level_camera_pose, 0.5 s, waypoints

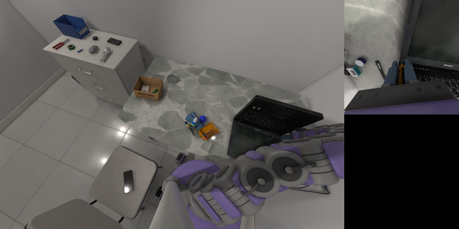R 754 736 203, 9 97 21, -100 9 4, 19. Base. Camera 796, 0 89 45, 100 0 0
R688684301509597521400509504019 B500500500

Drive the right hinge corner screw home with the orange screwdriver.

R687686302509597521437489577000
